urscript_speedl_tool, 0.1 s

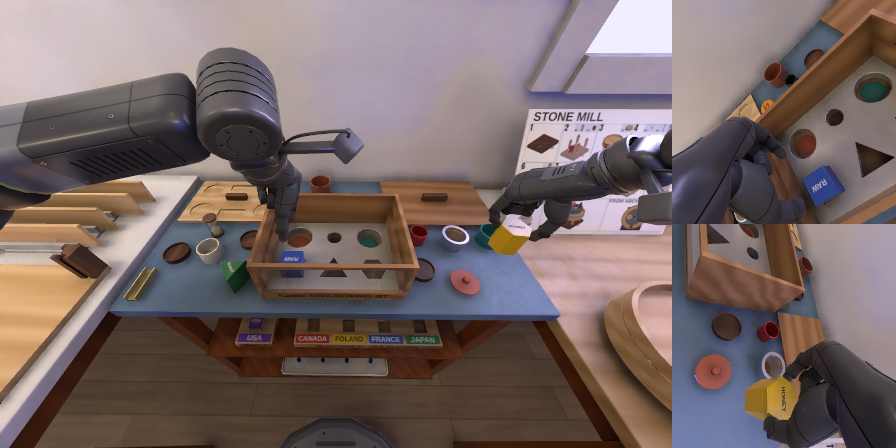R 324 295 276, 21 98 4, -72 13 68, 25, tips 15 20 124, 16 75 125, 6 44 63, -10 41 57, -22 41 51. L -86 285 279, -10 98 -19, -3 -19 -98, 32, tips 14 -14 124, 15 -79 125, 6 -43 74, -10 -40 66, -21 -39 59. Base. Head 0 32. Camera 431, 0 72 70, 100 0 0

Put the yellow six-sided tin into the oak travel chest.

speedl(in_tool([0.152, 0.147, -0.112, -0.01, -0.03, -0.13]), a=5) # right
rq_move(229) # right
set_thumb([0.000, 0.000, 0.000]) # right
set_index([0.000, 0.000, 0.000]) # right
set_middle([0.000, 0.000, 0.000]) # right
set_ring([0.000, 0.000, 0.000]) # right
set_little([0.000, 0.000, 0.000]) # right
speedl(in_tool([0.003, -0.217, -0.041, 0.21, -0.19, 0.45]), a=5) # left
rq_move(129) # left
set_thumb([0.000, 0.025, 0.000]) # left
set_index([0.000, -0.030, 0.000]) # left
set_middle([0.000, 0.000, 0.000]) # left
set_ring([0.000, 0.000, 0.000]) # left
set_little([0.000, 0.000, 0.000]) # left
set_base([0.000, 0.000, 0.00])
set_head([0.00, 0.00])
